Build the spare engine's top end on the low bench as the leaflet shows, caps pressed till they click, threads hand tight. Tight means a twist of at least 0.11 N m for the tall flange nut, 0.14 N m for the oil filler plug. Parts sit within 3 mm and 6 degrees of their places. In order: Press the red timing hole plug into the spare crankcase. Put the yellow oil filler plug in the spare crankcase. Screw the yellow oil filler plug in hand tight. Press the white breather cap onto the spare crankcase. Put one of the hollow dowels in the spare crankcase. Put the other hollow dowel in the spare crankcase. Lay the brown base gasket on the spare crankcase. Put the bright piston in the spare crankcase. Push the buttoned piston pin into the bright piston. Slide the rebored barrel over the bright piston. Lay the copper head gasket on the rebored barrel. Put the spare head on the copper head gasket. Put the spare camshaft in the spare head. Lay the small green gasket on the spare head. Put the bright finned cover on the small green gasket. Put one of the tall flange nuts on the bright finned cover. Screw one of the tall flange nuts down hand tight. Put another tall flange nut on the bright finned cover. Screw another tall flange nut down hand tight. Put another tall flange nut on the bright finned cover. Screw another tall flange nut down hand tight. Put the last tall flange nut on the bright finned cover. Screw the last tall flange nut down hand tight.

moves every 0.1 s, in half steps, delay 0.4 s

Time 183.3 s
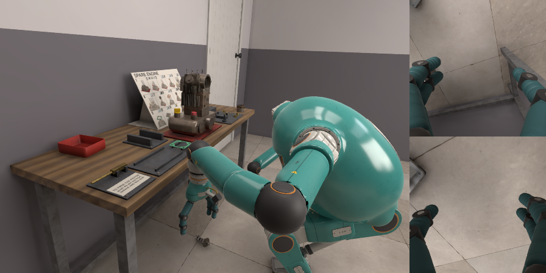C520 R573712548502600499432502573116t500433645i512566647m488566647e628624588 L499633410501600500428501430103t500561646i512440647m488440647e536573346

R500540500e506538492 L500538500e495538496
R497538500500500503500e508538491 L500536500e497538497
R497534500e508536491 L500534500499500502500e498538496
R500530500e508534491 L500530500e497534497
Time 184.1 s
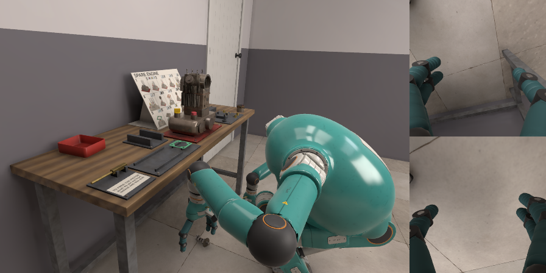C520 R572727548501600499432501573116t500433645i512566647m488566647e630638586 L499648410500600499428500430103t500561646i512440647m488440647e535588345

R500504500 Le500504500
Re500502497 Le502500501
hold
hold
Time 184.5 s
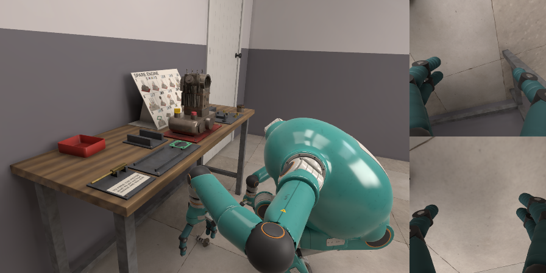C520 R572730548501600499432501573116t500433645i512566647m488566647e632643583 L499651410500600499428500430103t500561646i512440647m488440647e534593344

hold
hold
hold
hold
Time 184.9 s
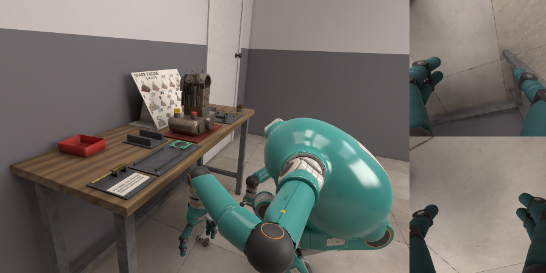C520 R572730548501600499432501573116t500433645i512566647m488566647e633643582 L499651410500600499428500430103t500561646i512440647m488440647e534593345

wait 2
R467504494498500499500
R430510485497500497500
R401512479495500496500
R389512475494500495500
R382514474494500495500
R380514473495500496500
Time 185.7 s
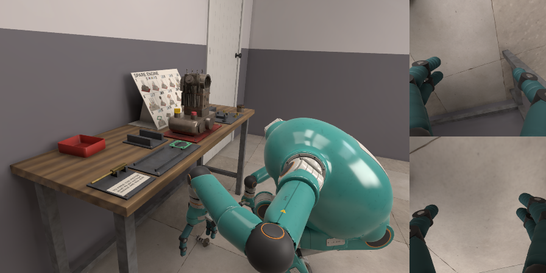C520 R565731547501600498432502573116t500433645i512566647m488566647e627648582 L499651410500600499428500430103t500561646i512440647m488440647e534593345

R380514473495500496500
R384518475494500495500
R385528477494500495500e384522465
R392536477495500496500e389514462
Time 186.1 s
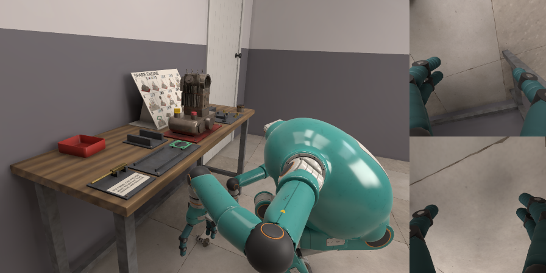C520 R541734541505600495432507573116t500433645i512566647m488566647e604661577 L499651410500600499428500430103t500561646i512440647m488440647e534593345

R410540481497500497500
R434538486497500497500
R464524494
R488508498
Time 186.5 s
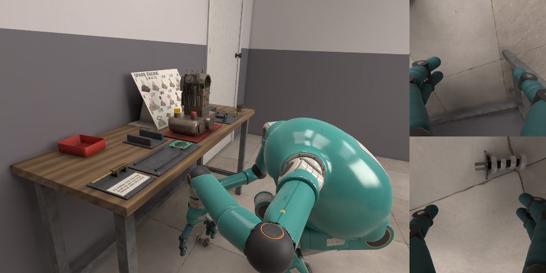C520 R519739537509599491432512573116t500433645i512566647m488566647e585666571 L499651410500600499428500430103t500561646i512440647m488440647e534593345

hold
R500500500
R499504502503498497500
R496522499515494484500
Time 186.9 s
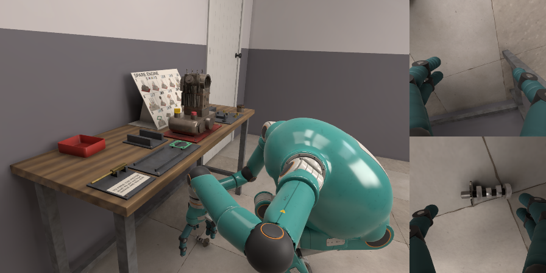C520 R508746534511599489433515572116t500433645i512566647m488566647e570667564 L499651410500600499428500430103t500561646i512440647m488440647e534593345

R491540498529490470500
R490544497532488467500
R493538499525490472500
R497532500515494484500
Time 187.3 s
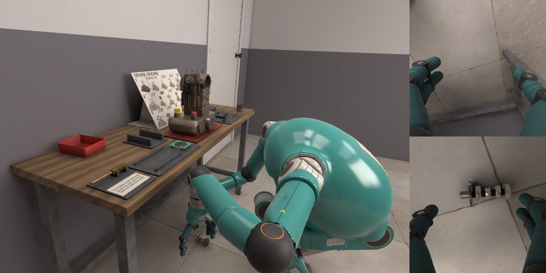C520 R507746534513599491432515572116t500433645i512566647m488566647e569667563 L499651410500600499428500430103t500561646i512440647m488440647e534593345

R499528502
R500528503
R500524500
R501516498
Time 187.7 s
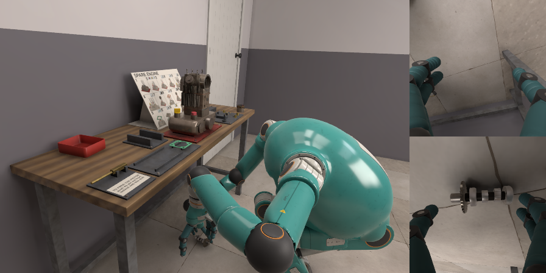C520 R506756535534593513430515570116t500433645i512566647m488566647e548664547 L499651410500600499428500430103t500561646i512440647m488440647e534593345

hold
hold
hold
hold
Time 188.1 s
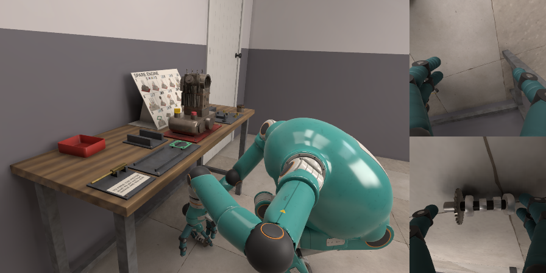C520 R506760535534593514430515570116t500433645i512566647m488566647e546663544 L499651410500600499428500430103t500561646i512440647m488440647e534593345

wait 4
Rt500505500i500496500m500495500
hold
Ri500496500m500495500
Rt500503500i500496500m500495500
Ri500496500m500495500
Rt500502500i500496500m500495500
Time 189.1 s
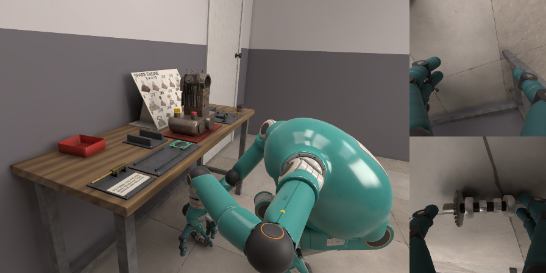C520 R506761535534593514430515570114t500434645i512565647m488565647e545663543 L499651410500600499428500430103t500561646i512440647m488440647e534593345

Rt500503500i500496500m500495500
Rt500503500i500496500m500499500
Rt500503500i500496500
Rt500499500i500495500
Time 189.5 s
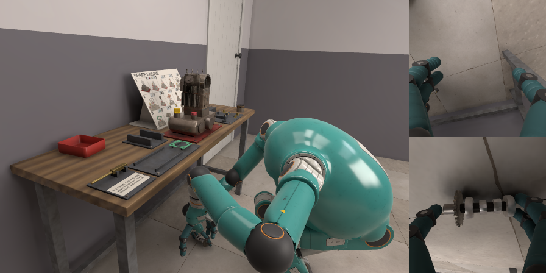C520 R506761535534593514430515570102t500439645i512559647m488558646e545663543 L499651410500600499428500430103t500561646i512440647m488440647e534593345

Rt500504501i500497501m500495501
Rt500514501i500490501m500487501
Rt500525500i500483500m500480500
Rt500527499i500480500m500479500
Rt500527499i500479500m500478500
Rt500527499
hold
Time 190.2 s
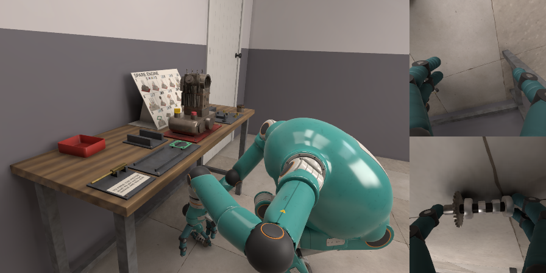C520 R506761535534593514430515570093t500444646i512554647m488554647e545663543 L499651410500600499428500430103t500561646i512440647m488440647e534593345

hold
R503494500
R504490501
R505484504
R506480502
R506476499
R506478499
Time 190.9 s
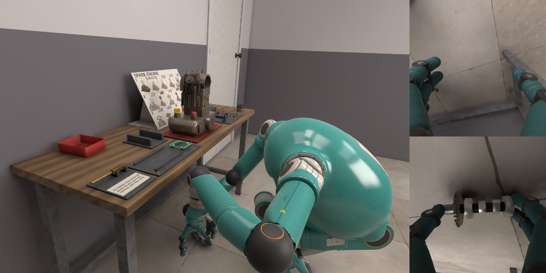C520 R506760535534593514430515570093t500444646i512554647m488554647e546664544 L499651410500600499428500430103t500561646i512440647m488440647e534593345

R504486501
hold
hold
hold
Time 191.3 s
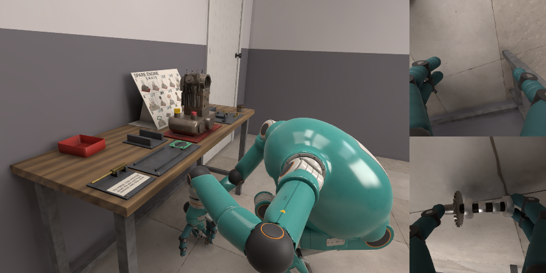C520 R508756535533593514430515570093t500444646i512554647m488554647e549665547 L499651410500600499428500430103t500561646i512440647m488440647e534593345

R509498502500498500500t500530498i500477499m500475499
R519496505499496502500t500532498i500475499m500474499
R534496509496494505500t500533497m500473499
R544494510495492506500
R560494512492490507500i500474499
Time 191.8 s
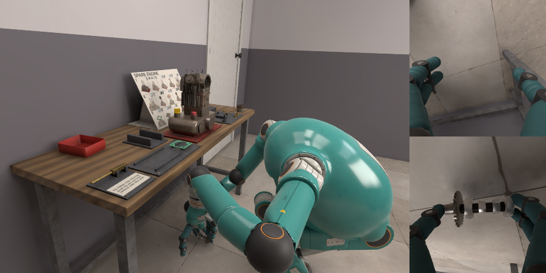C520 R508755535533593514430515570093t500444646i512554647m488554647e551665549 L499651410500600499428500430103t500561646i512440647m488440647e534593345

R569494517491488508500
R579494520492488509500e589498562
R585492519491486511500
R587492519491484511500
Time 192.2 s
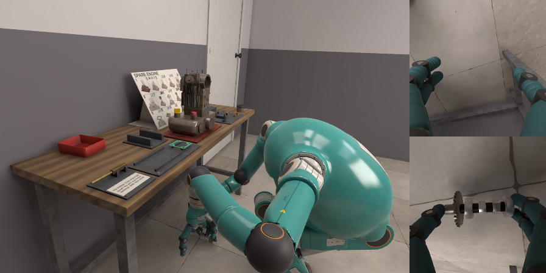C520 R516754537529595513426514565093t500444646i512554647m488554647e564668557 L499651410500600499428500430103t500561646i512440647m488440647e534593345

R586492521491484511500
R586492521492486509500
R588492522494486511500
R586492521493484512500
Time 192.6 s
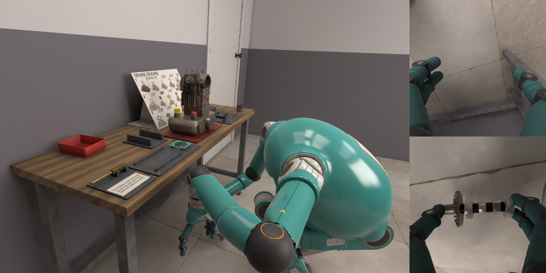C520 R531754540522597509420513558093t500444646i512554647m488554647e579668567 L499651410500600499428500430103t500561646i512440647m488440647e534593345

R585492519493484512500e576452543
R582494520494486511500
R576494518495488509500
R563494515495490509500
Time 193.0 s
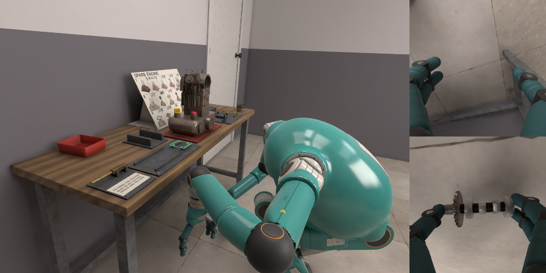C520 R552752545512599505412508547093t500444646i512554647m488554647e603659580 L499651410500600499428500430103t500561646i512440647m488440647e534593345

R550494512497492507500
R537496509498494506500
R526496506497494503500
R515496504
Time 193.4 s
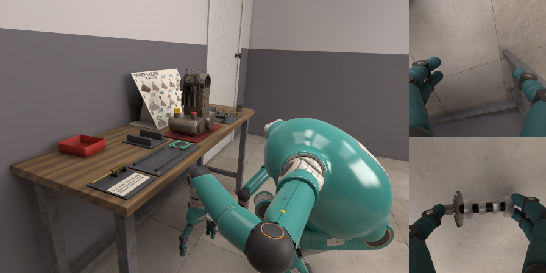C520 R567751548505600502408504538093t500444646i512554647m488554647e614652585 L499651410500600499428500430103t500561646i512440647m488440647e534593345

hold
hold
hold
hold
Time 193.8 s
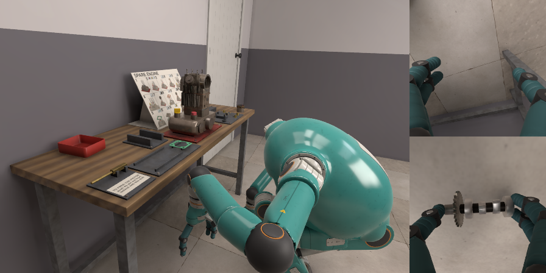C520 R575750550500600500406500533093t500444646i512554647m488554647e621646588 L499651410500600499428500430103t500561646i512440647m488440647e534593345

R500494500 L502494501
R500488500e509492495 L503488500e504496498
R500480500e515486491 L501480498e506492499
R502472501e513480493 L500474500e504486501
R499466502e512474494 L500468500e504482501
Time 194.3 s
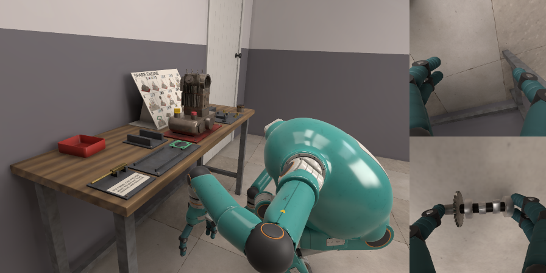C520 R576750551500600499405500532093t500444646i512554647m488554647e621645588 L499651410500600499428500430103t500561646i512440647m488440647e534593345

R500460500502500501500e512468494 L500460500502500501500e506474502
R500454500e513464493 L500454500e506468502
R500448500e515460494 L500448500e505464504
R497440500e515456497 L500442500e505460504
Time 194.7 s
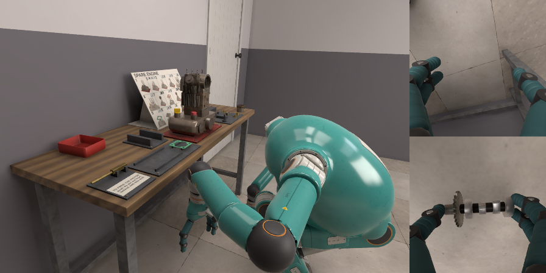C520 R576744551500600499405500532093t500444646i512554647m488554647e624641587 L500645410500600499428500430103t500561646i512440647m488440647e535590345

R497446500e513458497 L500448500e505462504
R497452500e509460495 L500454500e505464504
R500456500e509460495 L500456500e506464505
R498454499499500502500e509460495 L500456500e506460505
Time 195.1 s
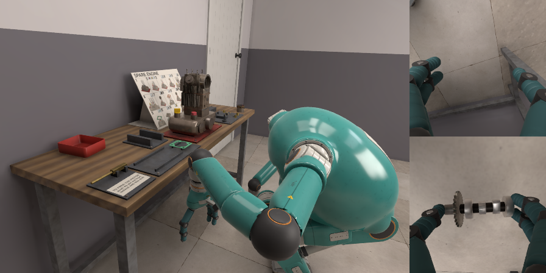C520 R576735551500600500405500532093t500444646i512554647m488554647e626635586 L500636410500600500428500430103t500561646i512440647m488440647e536585345

R500458500e507462495 L500460500e507462503
R499458502e507462495 L500458500499500502500e507462503
R500458500e505462494 L500460500e507462503
R500456500e505462494 L500458500e507462503
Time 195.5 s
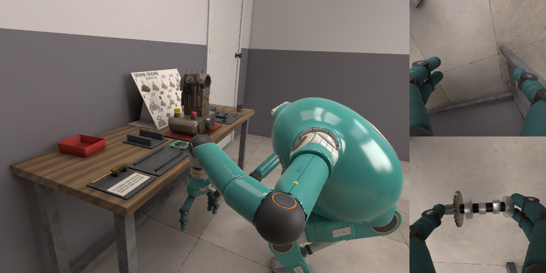C520 R575724551499600500405499532093t500444646i512554647m488554647e629624584 L500624410500600500428500430103t500561646i512440647m488440647e537574346

R498456499e505462494 L498458499e507462503
R500454500e507460495 L500456500e507460503
R500456500e504462495 L500460500e507462503
R500458500e504462495 L500460500e507462503
